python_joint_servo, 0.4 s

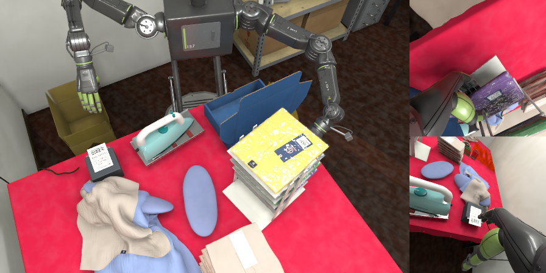R joints 42 126 -36 124 111 -49 12, 330 -438 236, 0 0 -100, 100 0 0, 96, tips 15 -12 123, 21 106 124, 4 106 125, -13 107 122, -28 104 102. L joints 79 55 -89 62 -41 54 -73, 637 295 112, 52 -85 0, 0 0 100, 45, tips 15 -17 124, 21 -77 125, 4 -77 125, -12 -78 122, -27 -80 109. Torso joints 347. Base. Camera 1191 -123 1309, -50 6 -86, 14 99 -1
right.servo_j([0.731, 2.201, -0.627, 2.157, 1.935, -0.849, 0.213])
right.gripper.move(0.096)
right.move_thumb(0.015, -0.012, 0.123)
right.move_index(0.021, 0.106, 0.124)
right.move_middle(0.004, 0.106, 0.125)
right.move_ring(-0.013, 0.107, 0.122)
right.move_little(-0.028, 0.104, 0.102)
left.servo_j([1.377, 0.965, -1.546, 1.083, -0.715, 0.943, -1.277])
left.gripper.move(0.045)
left.move_thumb(0.015, -0.017, 0.124)
left.move_index(0.021, -0.077, 0.125)
left.move_middle(0.004, -0.077, 0.125)
left.move_ring(-0.012, -0.078, 0.122)
left.move_little(-0.027, -0.080, 0.109)
torso.move(0.347)
base.move(0.000, 0.000, 0.000)

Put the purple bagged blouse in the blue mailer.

left.gripper.move(0.031)
left.move_thumb(0.015, -0.024, 0.124)
left.move_index(0.021, -0.069, 0.125)
left.move_middle(0.004, -0.068, 0.125)
left.move_ring(-0.012, -0.069, 0.122)
left.move_little(-0.027, -0.071, 0.109)
